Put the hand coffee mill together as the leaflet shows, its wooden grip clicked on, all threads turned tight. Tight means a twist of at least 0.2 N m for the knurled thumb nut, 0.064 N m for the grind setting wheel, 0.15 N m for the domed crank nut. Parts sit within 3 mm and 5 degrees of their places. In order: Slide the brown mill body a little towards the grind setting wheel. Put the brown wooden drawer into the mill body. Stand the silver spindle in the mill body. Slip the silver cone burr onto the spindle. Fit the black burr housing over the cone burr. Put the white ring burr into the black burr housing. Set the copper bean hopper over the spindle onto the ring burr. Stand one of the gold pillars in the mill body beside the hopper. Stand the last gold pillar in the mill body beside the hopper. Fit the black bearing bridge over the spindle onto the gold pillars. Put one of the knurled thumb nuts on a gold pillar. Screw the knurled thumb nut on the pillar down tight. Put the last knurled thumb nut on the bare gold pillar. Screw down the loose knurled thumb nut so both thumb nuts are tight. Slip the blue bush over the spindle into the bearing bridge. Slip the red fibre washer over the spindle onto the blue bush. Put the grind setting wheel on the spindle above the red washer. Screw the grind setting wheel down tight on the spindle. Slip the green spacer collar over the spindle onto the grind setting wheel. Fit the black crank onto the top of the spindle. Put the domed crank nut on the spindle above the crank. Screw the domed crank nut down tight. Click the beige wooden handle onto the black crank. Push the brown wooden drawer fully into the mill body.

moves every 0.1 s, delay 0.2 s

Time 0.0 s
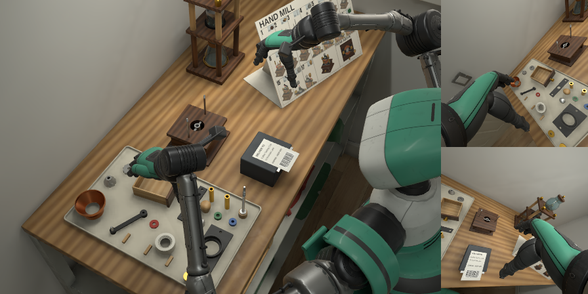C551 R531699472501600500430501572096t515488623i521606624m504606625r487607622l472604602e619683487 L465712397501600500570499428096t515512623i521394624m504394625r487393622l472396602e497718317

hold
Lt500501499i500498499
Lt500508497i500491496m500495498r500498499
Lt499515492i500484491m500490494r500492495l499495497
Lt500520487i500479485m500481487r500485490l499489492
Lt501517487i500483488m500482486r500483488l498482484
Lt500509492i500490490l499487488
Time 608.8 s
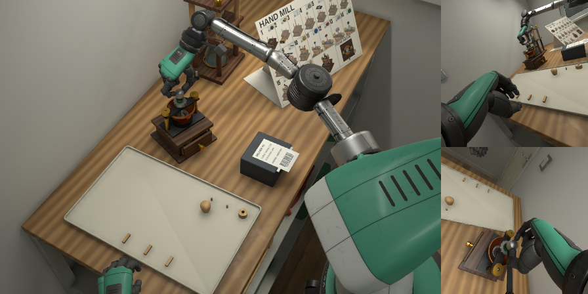C551 R467739493499600500421499439010t518529607i517565609m506544564r490541557l479540552e552712470 L447759364514584553521550416016t515468624i521438625m504438625r487437622l472435609e500756263

R498515501500501499500t503528483i507470480r500501499l500501499
R498516501500506498500
R498516501500512498500
R499516502500516498500
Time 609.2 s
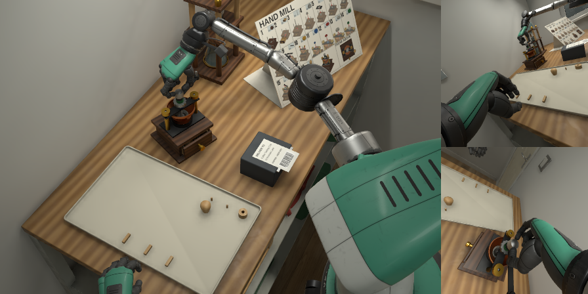C551 R467739493499600500419499441010t517530606i517565607m506545563r490542556l478542551e554713471 L448759364514583553521550416016t515468624i521438625m504438625r487437622l472435609e500756263

R499516502501517499500
R499517502501517499500
R499517502500517498500
R499518502500516498500
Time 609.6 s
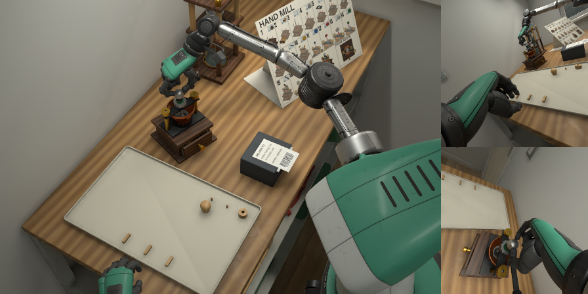C551 R467739493498600500407498464010t516530606i518566607m506545563r490542556l478542551e562714475 L448759363514583553521550416016t515468624i521438625m504438625r487437622l472435609e500756263

R499518502500516498500
R499519502500517498500
R498519503500517498500
R498519503500517498500
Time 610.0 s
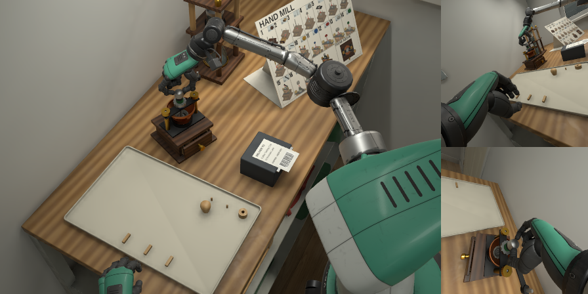C551 R467740493498600499401498486010t516530606i518566607m506545563r490542556l478542551e567714477 L448759363514583553521550416016t515468624i521438625m504438625r487437622l472435609e500756263

R498519503500517497500
R499520503500517497500
R499520503500517497500
R498520503500517498500
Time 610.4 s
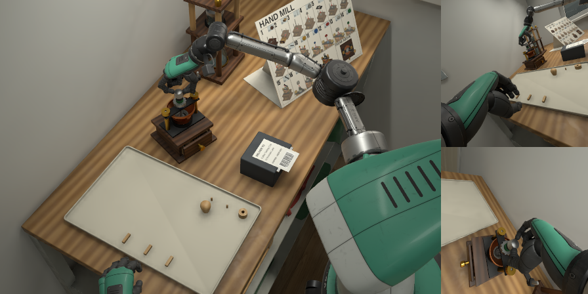C551 R467740493498600500400498506011t516530606i518566607m506545563r490542556l478542551e570714477 L448759363514583553521550416016t515468624i521438625m504438625r487437622l472435609e500756263

R498520503500517498500
R498521503500517497500
R498521503500517497500
R498521503500517497500
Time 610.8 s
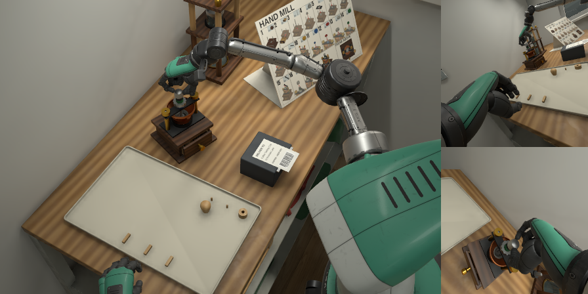C551 R467740492497600500405497532011t515530605i518566606m506545563r490542556l478542551e572714478 L448759363514583553521550416016t515468624i521438625m504438625r487437622l472435609e500756263

R499521503499517497500
R499520503499517497500i506470484
R499520503499517497500
R498518502500517498500
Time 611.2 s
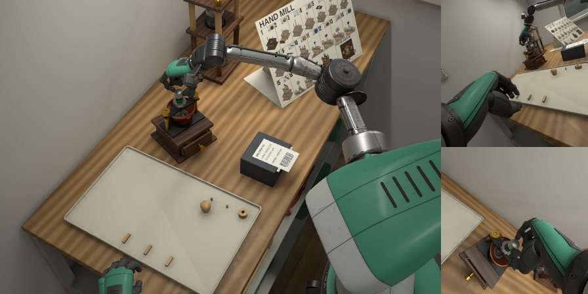C551 R468741493498600500414498551010t515530606i518565606m506545563r490542556l478542551e571714477 L448759363514583553521550416016t515468624i521438625m504438625r487437622l472435609e500756263

R498515501500515499500
R498515501500510499500
hold
hold
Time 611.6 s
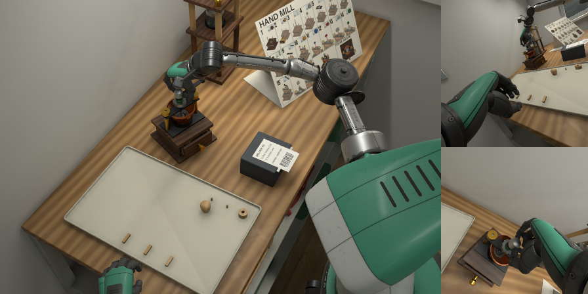C551 R468743493498600501425498566009t514531605i518564606m506545563r490542556l478542551e570713477 L448759364514583553521550416016t515468624i521438625m504438625r487437622l472435609e500756263

hold
R497515501499504498500
R497517501499510498500
R497518501499514498500
R497519500499515497500
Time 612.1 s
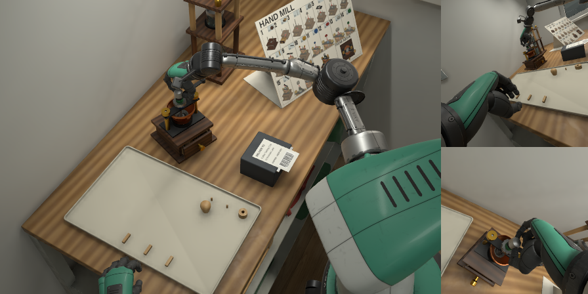C551 R468743493498600500430498571008t514531605i518565607m506545563r490542556l478542551e569713477 L448759363514583553521550416016t515468624i521438625m504438625r487437622l472435609e500756263

R497520501499516497500
R497521501499516498500
R497521501499516498500
R497521501499516497500
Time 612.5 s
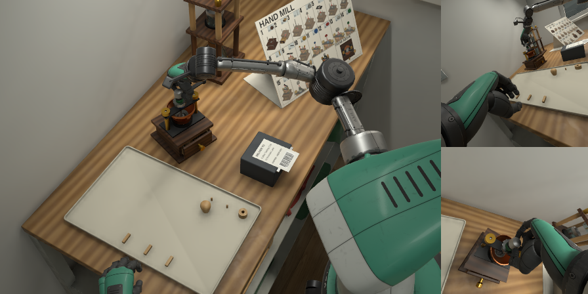C551 R468743493497600500446498584008t514532604i518565606m506545563r490542556l478542551e565712475 L448759363514583553521550416016t515468624i521438625m504438625r487437622l472435609e500756263

R497521501499513497500
hold
Rt507525486
hold
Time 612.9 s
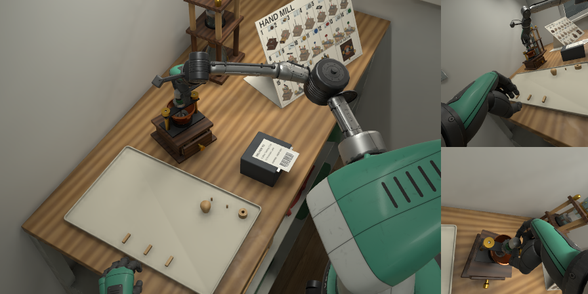C551 R468743493497600501461498592008t513532604i518565606m506545563r490542556l478542551e562711474 L448759363514583553521550416016t515468624i521438625m504438625r487437622l472435609e500756263

hold
R497521502499504497500
R497521502499510497500
R497522502499514497500
R497522502498516498500
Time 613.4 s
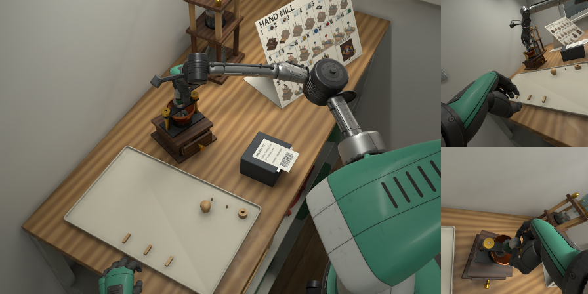C551 R468743493498600501466498594008t513532604i518565606m506545563r490542556l478542551e561710473 L448759363514583553521550416016t515468624i521438625m504438625r487437622l472435609e500756263

R497522502498516498500
R497523502498516497500
R497523502499516497500
R497522502499516498500
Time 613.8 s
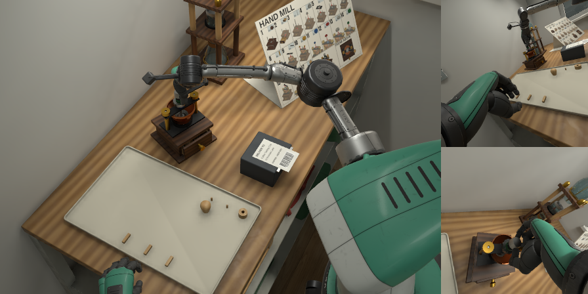C551 R468743492498600501487499599008t513532604i518566606m506545563r490542556l478542551e556709471 L448759363513583553521550416016t515468624i521438625m504438625r487437622l472435609e500756263

R497522502499513498500
hold
hold
hold
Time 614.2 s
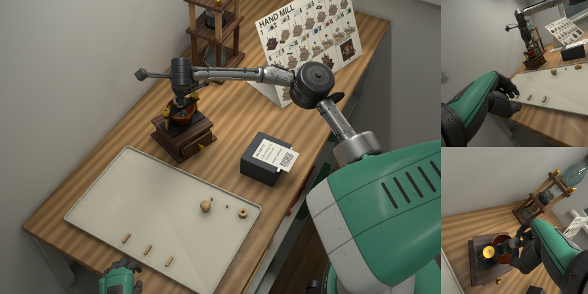C551 R468743492498600502503499600008t513532604i518566605m506545563r490542556l478542551e552709469 L448759363514583553521550416016t515468624i521438625m504438625r487437622l472435609e500756263

R497503503500500500500
hold
hold
hold
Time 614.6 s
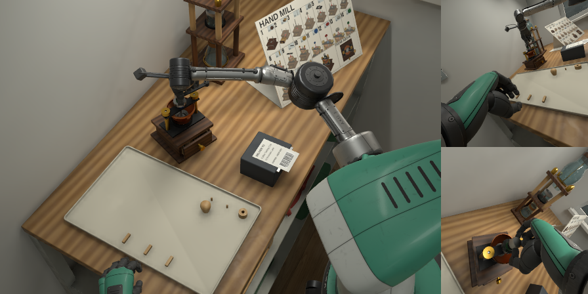C551 R468742493498600502503498600008t514532605i518565607m506545563r490542556l478542551e552709469 L447759364514583553521550416016t515468624i521438625m504438625r487437622l472435609e500756262

Ri506471481
R499501501500500500500
hold
hold
